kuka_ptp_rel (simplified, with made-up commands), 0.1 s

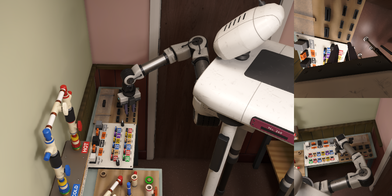R joints 60 107 -104 118 -81 70 84, 668 -28 83, -1 1 -100, -50 -87 0, 28. Torso joints 618. Base. Camera -33 845 1156, 42 -62 -66, -82 -57 1

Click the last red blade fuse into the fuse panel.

PTP_REL {A1 0.92, A2 -0.88, A3 -0.11, A4 -3.05, A5 0.20, A6 0.72, A7 -9.83}
